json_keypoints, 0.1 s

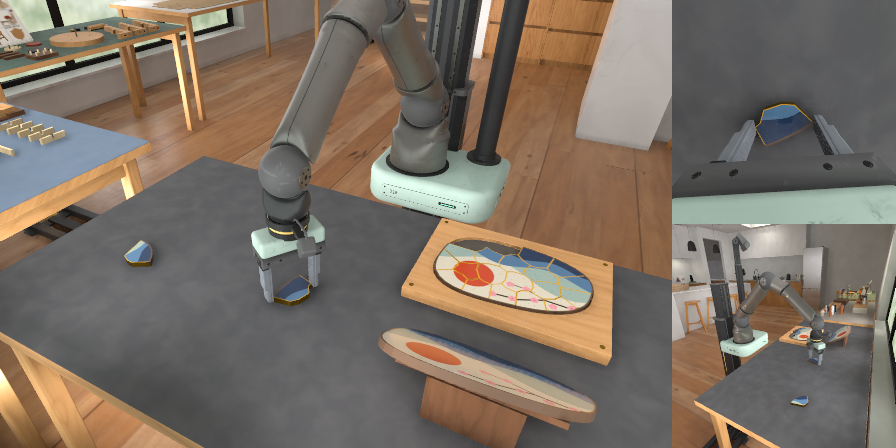R 608 -36 801, 0 0 -100, 83 -56 0, 74. Base. Camera 1115 303 1339, -74 -37 -56, -46 89 1
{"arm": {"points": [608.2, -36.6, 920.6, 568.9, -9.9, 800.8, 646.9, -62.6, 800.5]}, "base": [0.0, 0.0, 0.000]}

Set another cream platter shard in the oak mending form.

{"arm": {"points": [605.9, -34.6, 936.6, 571.1, -10.3, 816.7, 640.5, -58.2, 816.5]}}
